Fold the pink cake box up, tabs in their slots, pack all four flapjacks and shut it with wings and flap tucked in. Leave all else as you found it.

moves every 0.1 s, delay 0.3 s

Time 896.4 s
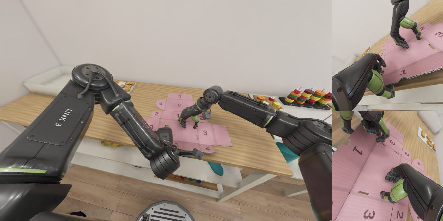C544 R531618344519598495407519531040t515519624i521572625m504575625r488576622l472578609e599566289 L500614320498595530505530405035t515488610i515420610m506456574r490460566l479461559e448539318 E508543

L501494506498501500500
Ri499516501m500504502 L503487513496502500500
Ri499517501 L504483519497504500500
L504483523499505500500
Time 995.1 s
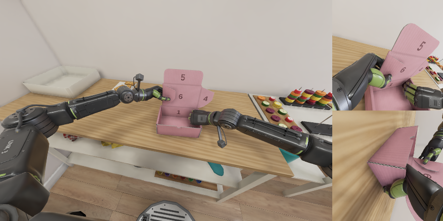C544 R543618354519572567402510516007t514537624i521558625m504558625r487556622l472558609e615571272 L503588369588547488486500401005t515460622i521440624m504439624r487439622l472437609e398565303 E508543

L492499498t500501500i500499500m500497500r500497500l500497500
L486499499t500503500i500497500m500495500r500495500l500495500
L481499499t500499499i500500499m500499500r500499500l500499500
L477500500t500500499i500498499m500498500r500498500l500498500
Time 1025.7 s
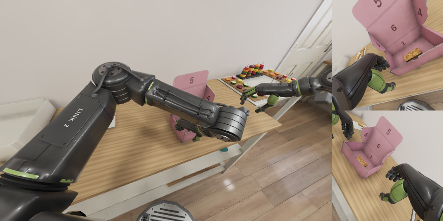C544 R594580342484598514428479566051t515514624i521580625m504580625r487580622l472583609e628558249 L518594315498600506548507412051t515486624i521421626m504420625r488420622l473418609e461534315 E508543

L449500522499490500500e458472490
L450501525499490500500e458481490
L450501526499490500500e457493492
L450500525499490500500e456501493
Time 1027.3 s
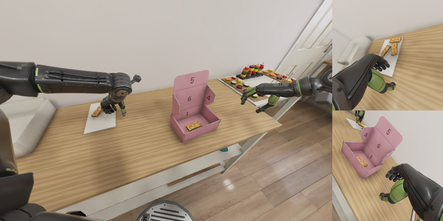C544 R594580342484598514428479566051t515514624i521580625m504580625r487580622l472583609e629558249 L431596355499600502589502455051t515486624i521421626m504420625r488420622l473418609e397528297 E508543

L451501525500490500500
L452501525501490500500
L453502525501489500500
L454505525500489500500
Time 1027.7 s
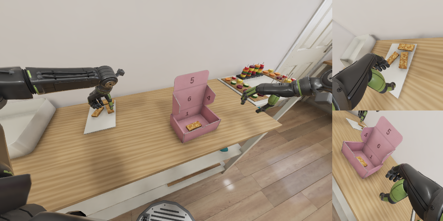C544 R594580342484598514428479566051t515514624i521580625m504580625r487580622l472583609e629558249 L413597365499600500595501468051t515486624i521421626m504420625r488420622l473418609e393533296 E508543

L464513521500490500500e509519513
L480523513501490500500
L493522505501493500500
L499510501501497500500
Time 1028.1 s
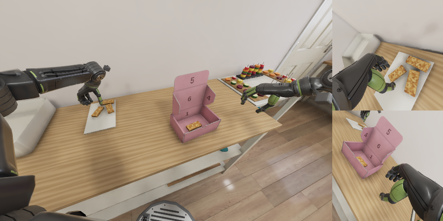C544 R594580342484598514428479566051t515514624i521580625m504580625r487580622l472583609e629558249 L394600376500600500599500483051t515486624i521421626m504420625r488420622l473418609e395538299 E508543

hold
hold
hold
hold
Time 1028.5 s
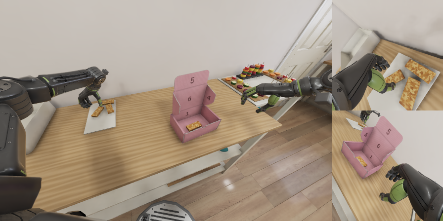C544 R594580342484598514428479566051t515514624i521580625m504580625r487580622l472583609e629558249 L392606377500600501599500489051t515486624i521421626m504420625r488420622l473418609e397542301 E508543

hold
L501499500
hold
hold
hold
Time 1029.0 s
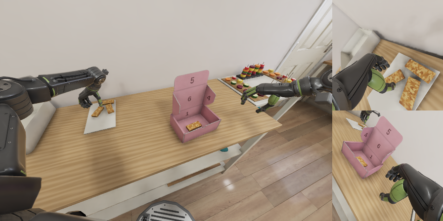C544 R594580342484598514428479566051t515514624i521580625m504580625r487580622l472583609e629558249 L392606377500600501599500489051t515486624i521421626m504420625r488420622l473418609e397542301 E508543

L500507497
L500516495
L499519496
L499516497
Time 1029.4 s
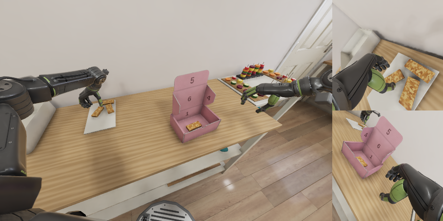C544 R594580342484598514428479566051t515514624i521580625m504580625r487580622l472583609e629558249 L392607377500600501599500489051t515486624i521421626m504420625r488420622l473418609e397543302 E508543

L500514498
L501513499
L500508499
L500502499
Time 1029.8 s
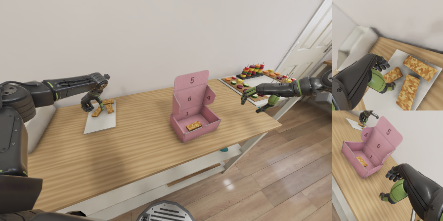C544 R594580342484598514428479566051t515514624i521580625m504580625r487580622l472583609e629558249 L392614376500600501599500489051t515486624i521421626m504420625r488420622l473418609e397546302 E508543

hold
Lt500494500i500505500m500505500r500505500l500505500
hold
Lm500505500r500505500
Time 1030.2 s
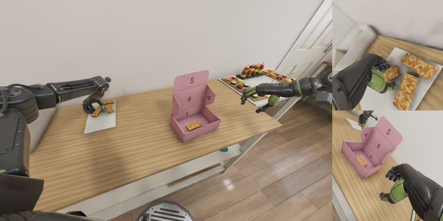C544 R594580342484598514428479566051t515514624i521580625m504580625r487580622l472583609e629558249 L392617377500600501599500489051t515486624i521421626m504420625r488420622l473418609e397547302 E508543

Lt500496500i500506500m500505500r500505500l499505500
Lt500496500i500506500m500505500r500505500
Lt500496500i500506500m500505500r500505500l500505500
Lt500495500i500507500m500505500r500505500l500505500
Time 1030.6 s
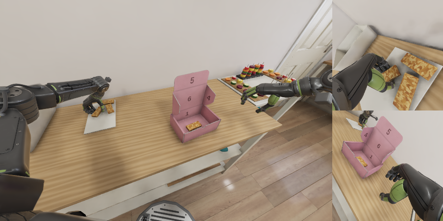C544 R594580342484598514428479566051t515514624i521580625m504580625r487580622l472583609e629558249 L392617377500600501599500489040t515481624i521425626m504426625r488426622l473423609e397547302 E508543

Lt500495500i500507500m500505500r500505500l500505500
Lt500500499i500507500m500499500r500505500l500505500
Lt500495499i500504499m501500500r500501500l500505500
Lt501489498i500505498m501501499r500501500
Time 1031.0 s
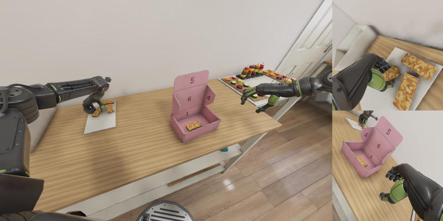C544 R594580342484598514428479566051t515514624i521580625m504580625r487580622l472583609e629558249 L392617377500600501599501489033t515479625i521431626m504431626r488432622l472430609e397547302 E508543

Lt501486498i500505498m500503499r500501499
Lt500488498
Li500507499l500501500
Li500507498
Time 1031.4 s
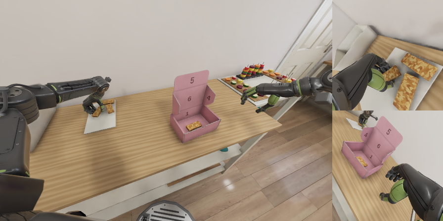C544 R594580342484598514428479566051t515514624i521580625m504580625r487580622l472583609e629558249 L392617377499600501599501489031t515478624i521431626m504431625r487433622l472435609e397547302 E508543

Lr500501500
hold
L500498498
L500485498
L502470498
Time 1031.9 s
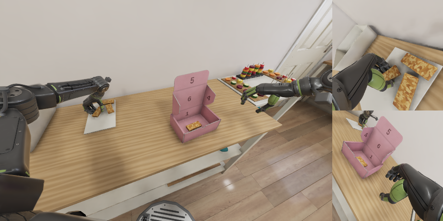C544 R594580342484598514428479566051t515514624i521580625m504580625r487580622l472583609e629558249 L392617377500600501599500489030t515477624i521432625m504432625r487432622l472436609e397547302 E508543

L512463493500503500500e497480495
L525465485500506500500
L537476478500508500500
L545489475500509501500
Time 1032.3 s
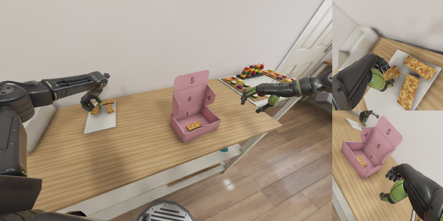C544 R594580342484598514428479566051t515514624i521580625m504580625r487580622l472583609e629558249 L395608375500600501599500488030t515477624i521432625m504432625r487432622l472436609e396542300 E508543

L548495473500510501500
L548496474500511500500e502493500
L547496473500511500500e505492502
L548496473500511500500e509491505
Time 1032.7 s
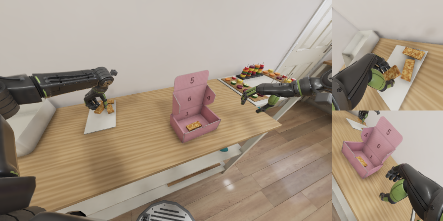C544 R594580342484598514428479566051t515514624i521580625m504580625r487580622l472583609e629558249 L415601364498600502596502473030t515477624i521432625m504432625r487432622l472436609e393538297 E508543

L548496473500511500500
L548496473500511500500
L547496473500511500500
L547496474500511500500e524492514
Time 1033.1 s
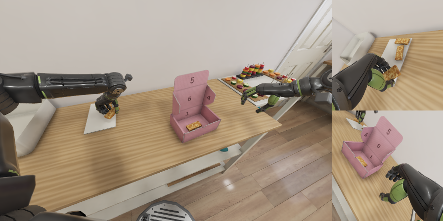C544 R594580342484598514428479566051t515514624i521580625m504580625r487580622l472583609e629558249 L433600354498600503591503459030t515477624i521432625m504432625r487432622l472436609e397534299 E508543

L547496473499511500500e528492515
L548496473499511500500e530492515
L547496473500511500500e534490514
L547495474500511500500e540483512
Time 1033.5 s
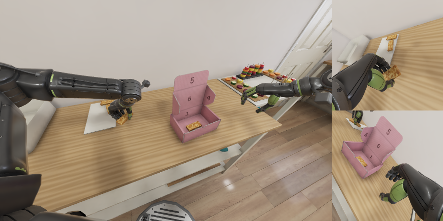C544 R594580342484598514428479566051t515514624i521580625m504580625r487580622l472583609e629558249 L453598343498600503583504445030t515477624i521432625m504432625r487432622l472436609e406532305 E508543

L547495473500511500500e543483510
L546496473500511500500t499490498m501503499r500502499e544486508
L546496473500511500500e547483504
L546495474500510500500e549483501
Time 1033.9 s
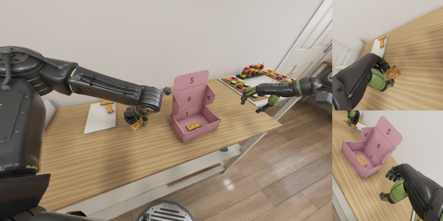C544 R594580342484598514428479566051t515514624i521580625m504580625r487580622l472583609e628558249 L474597332497600504573505432030t515477624i521432625m504432625r487432622l472436609e423525310 E508543

L546496474500510500500e548491500
L547496474500511500500e546497499
L548496478500511500500e546500497
L550497484500510500500e546504496
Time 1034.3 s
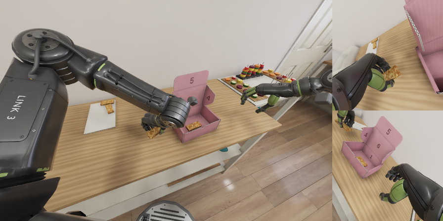C544 R594580342484598514428479566051t515514624i521580625m504580625r487580622l472583609e628558249 L494596321497600505561506421030t515477624i521432625m505432625r487432621l472436609e443520311 E508543

L551498496501508500500e541519501
L551498508501507499500e533533506
L549499517500506499500e530538505
L546500523501505500500e529534501
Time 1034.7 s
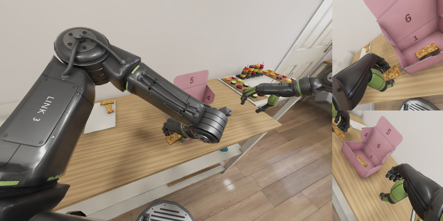C544 R594580342484598514428479566051t515514624i521580625m504580625r487580622l472583609e628558250 L516595315496600506549507413030t515477624i521432625m505432625r487432621l472436609e462522310 E508543

L540501530501505500500e525527498
L531502537501504499500e519523498
L514503545e505521502
L498504549
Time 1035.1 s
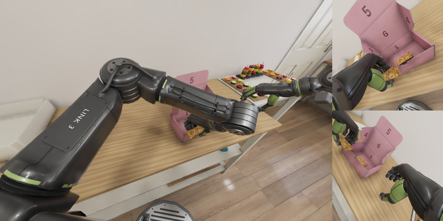C544 R594580342484598514428479566051t515514624i521580625m504580625r487580622l472583609e628558249 L538595326496600506541507409030t515477624i521432625m505432625r487432621l472436609e474536311 E508543

L491504544e494514505
L491502533502500500500e495514504
L494501518
hold
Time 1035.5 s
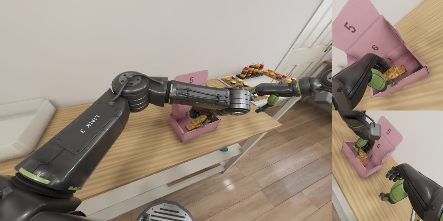C544 R594580342484598514428479566051t515514624i521580625m504580625r487580622l472583609e628558249 L540597342497600506540507409030t515477624i521432625m505432625r487432621l472436609e475543312 E508543

L498499500
hold
hold
hold
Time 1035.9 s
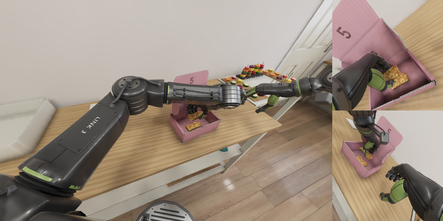C544 R594580342484598514428479566051t515514624i521580625m504580625r487580622l472583609e628558249 L539597347497600507540508409030t515477624i521432625m505432625r487432621l472436609e474546313 E508543

L498498499
L497498499
hold
hold
hold
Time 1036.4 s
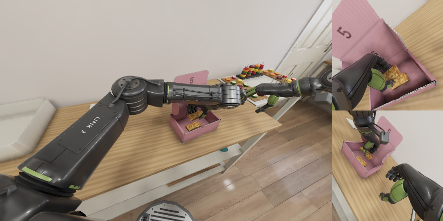C544 R594580342484598514428479566051t515514624i521580625m504580625r487580622l472583609e628558249 L539597347497600508540508409030t515477624i521432625m505432625r487432621l472436609e473546313 E508543

L499509499498500499500
L499520499497500499500
Re500500501 L498528500497500499500e499524502
Re500500500 L498529500497500498500e499527501
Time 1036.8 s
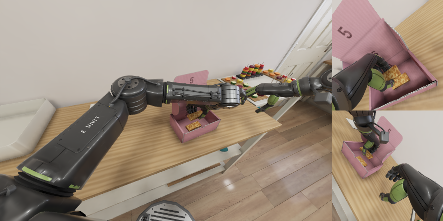C544 R594580342484598514428479566051t515514624i521580625m504580625r487580622l472583609e628558249 L538599347497600507540507409030t515477624i521432625m505432625r487432621l472436609e473547313 E508543

L498524500497500498500t501489498i500506499m499502500r501502500
L499517499
L499513499
L499510498
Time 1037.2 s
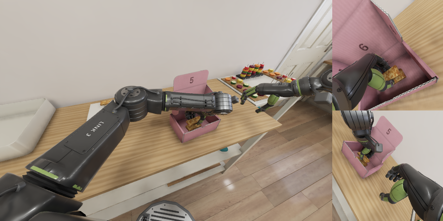C544 R594580342484598514428479566051t515514624i521580625m504580625r487580622l472583609e628558249 L538610347499600502540502409030t515477624i521432625m504432625r487432621l472436609e472556313 E508543

L499504499
hold
L499499499
hold
